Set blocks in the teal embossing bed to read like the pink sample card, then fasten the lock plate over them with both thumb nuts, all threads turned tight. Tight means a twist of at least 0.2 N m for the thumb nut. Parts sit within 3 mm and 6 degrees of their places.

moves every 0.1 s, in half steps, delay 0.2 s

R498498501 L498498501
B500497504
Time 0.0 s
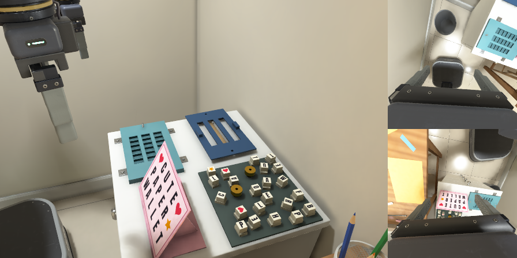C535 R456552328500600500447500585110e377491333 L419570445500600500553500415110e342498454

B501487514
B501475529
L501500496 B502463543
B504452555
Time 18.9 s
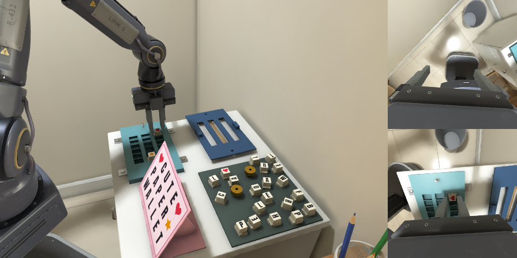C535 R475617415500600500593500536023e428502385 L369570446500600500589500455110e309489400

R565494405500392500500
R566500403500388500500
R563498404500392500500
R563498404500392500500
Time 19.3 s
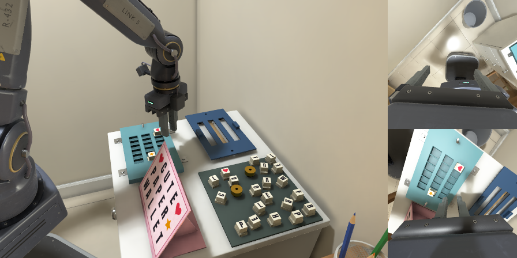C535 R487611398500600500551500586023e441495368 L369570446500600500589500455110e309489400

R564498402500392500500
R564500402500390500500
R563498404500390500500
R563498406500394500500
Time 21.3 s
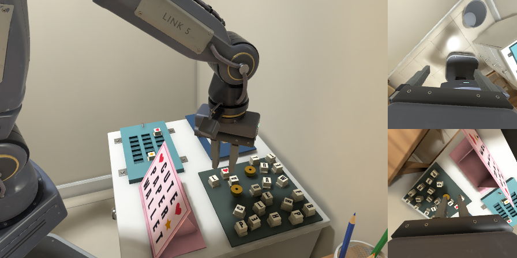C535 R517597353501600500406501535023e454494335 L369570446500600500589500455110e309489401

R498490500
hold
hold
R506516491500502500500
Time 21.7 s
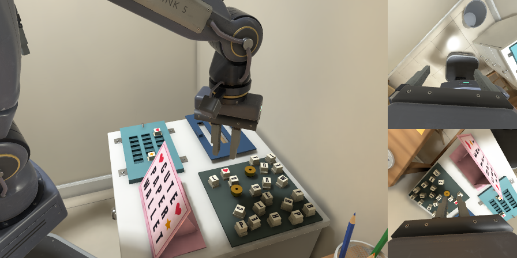C535 R517590353500600500406500535023e452493333 L369570446500600500589500455110e309489401

R516538483500506500500
R530572469500514500500
R541594459500518500500
R536596462500514500500e568544540
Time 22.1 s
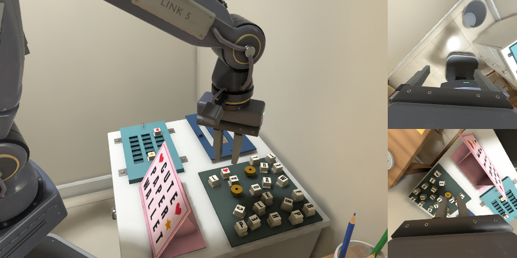C535 R519594352500600500407500536023e454494334 L369570446500600500589500455110e309489401

R523582474502510498500e553540531
R509552487e531526516
R501524494e515514505
R498508500
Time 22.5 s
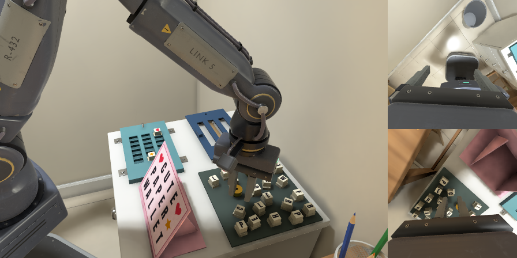C535 R526613345499600500411499546023e468503342 L369570446500600500589500455110e309489401

R498504500
hold
hold
hold
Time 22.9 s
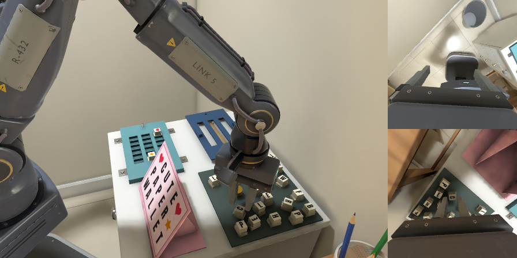C535 R526617344500600501411500546023e470504343 L369570446500600500589500455110e309489401

R498508498498502500500
R497520495
R496524497
R498520500500500500490
R498512500
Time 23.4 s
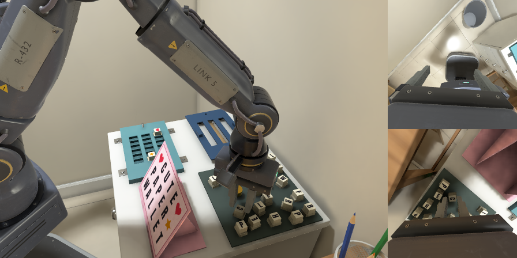C535 R526619344500600500412500547023e471505344 L369570446500600500589500455110e309489401

hold
hold
hold
hold
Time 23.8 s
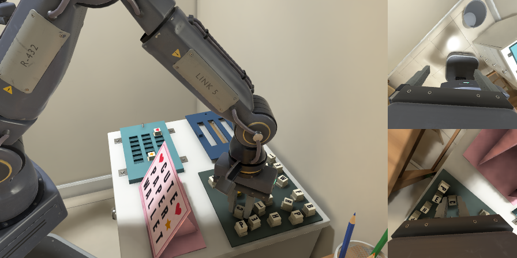C535 R526623344500600499412500547021e472507344 L369570446500600500589500455110e309489401

R498494500
R498480500
R495460505500506500500
R478444528500530500500
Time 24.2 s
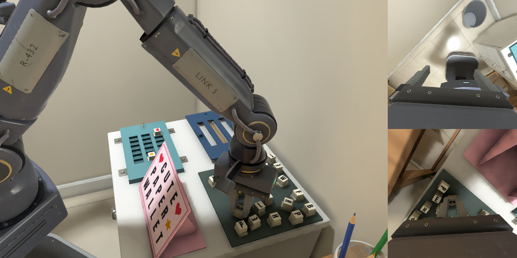C535 R526622344500600499412500547017e472507344 L369570446500600500589500455110e309489401

R456438557500556500500
R435460581500580500500
R424482597500598500500
R419498603500606500500
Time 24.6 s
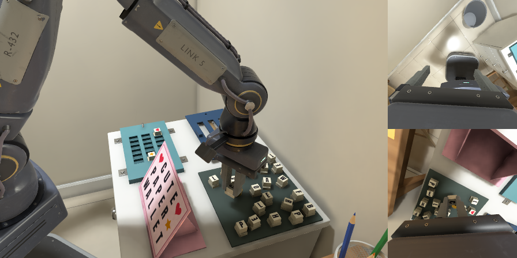C535 R522612350500600500424500564017e464501345 L369570446500600500589500455110e309489401

R416500606500608500500
R421498603500606500500
R421498605500606500500e443496573
R419498604502606500500e433500581
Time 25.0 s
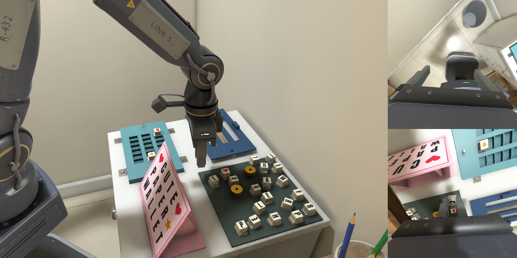C535 R505611371500600499487501599017e454496353 L369570446500600500589500455110e309489401

R416498606502608500500e425506583
R419498604500608500500e419514582
R423502601500602500500
R443516575500576500500
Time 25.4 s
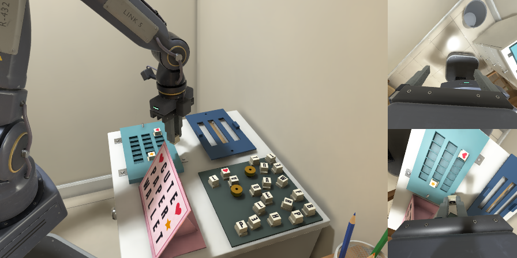C535 R486610396499600500569500573017e440496369 L369570446500600500589500455110e309489401

R463528546502550500500
R482528521502526500500
R495518505
hold
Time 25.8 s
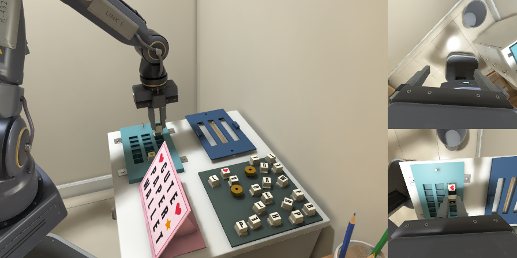C535 R476614411499600500595501531017e427501384 L369570446500600500589500455110e309489400

hold
hold
R498506500500500498500
R500514500
R500518500
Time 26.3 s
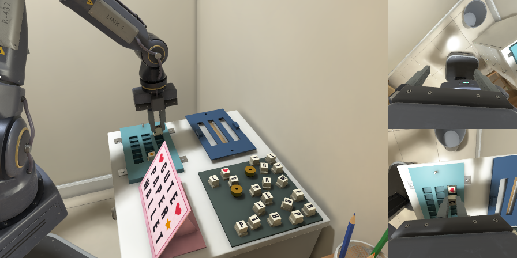C535 R476616411499600500595501530017e427502385 L369570446500600500589500455110e309489400

R500518500
R498516500
R498514498
R500512498
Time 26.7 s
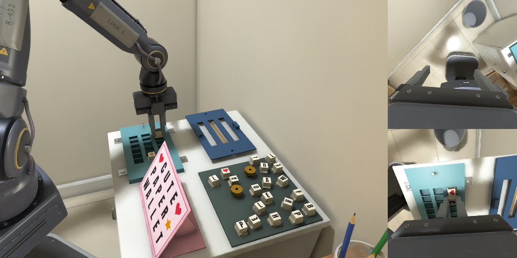C535 R476620412500600500595500530017e428504387 L369570446500600500589500455110e309489400

R500512500500500500510
R498512500500500500506
hold
R500506498
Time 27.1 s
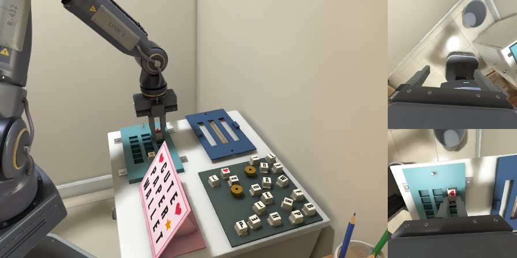C535 R476621411500600500595500530017e429504388 L369570446500600500589500455110e309489401

hold
hold
R500494498
R500480498
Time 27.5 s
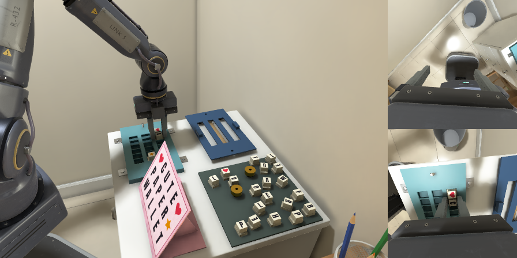C535 R475622412500600500595500530023e429505389 L369570446500600500589500455110e309489400

R503464494500496500500
R518448471500484500500
R535442444500468500500
R553460416500452500500
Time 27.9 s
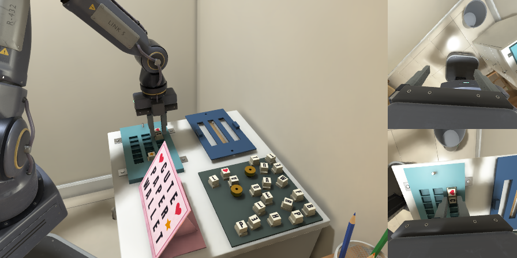C535 R476619411500600500595500531023e428503386 L369570446500600500589500455110e309489400

R562486398500440500500
R568500393500436500500
R570500391500436500500
R568498393500436500500
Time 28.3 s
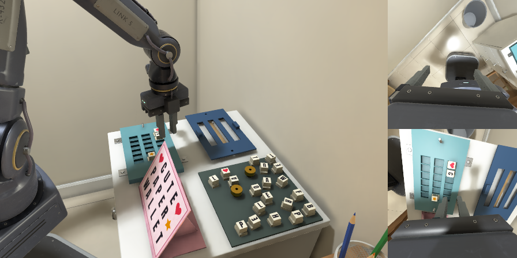C535 R484611398500600501584500555023e436496372 L369570446500600500589500455110e309489400

R568498393498436500500
R567498395498436500500
R567498395500436500500
R567498395500438498500
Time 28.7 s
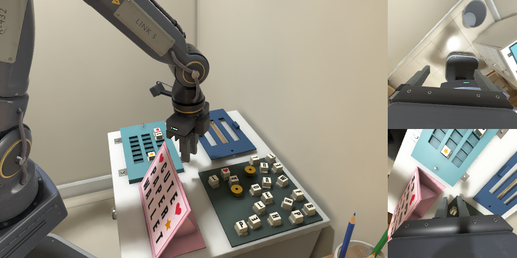C535 R501611373500600501545500590023e450495357 L369570446500600500589500455110e309489400

R565498394500438498500
R565498394500436500500
R562502400500440500500
R545520425500456500500
